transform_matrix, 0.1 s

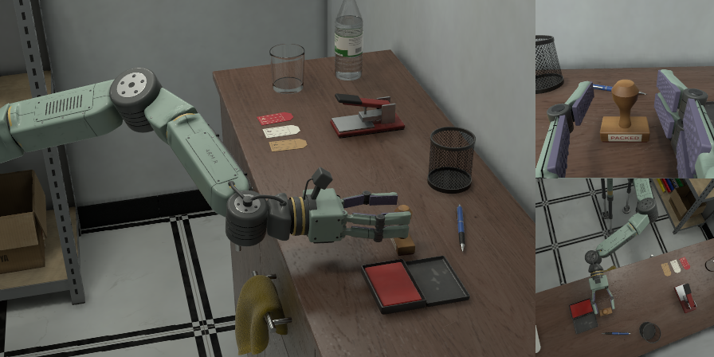R 945 -426 891, 99 -8 -7, -8 -100 0, 66. Camera 514 -1591 1726, 16 83 -53, 98 -21 -4
matrix: 0.071 -0.076 0.995 0.945 -0.004 -0.997 -0.076 -0.426 0.997 0.002 -0.071 0.891; gripper: 0.066

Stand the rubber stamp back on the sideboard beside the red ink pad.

matrix: 0.111 -0.089 0.990 0.905 -0.013 -0.996 -0.088 -0.423 0.994 -0.003 -0.111 0.905; gripper: 0.075
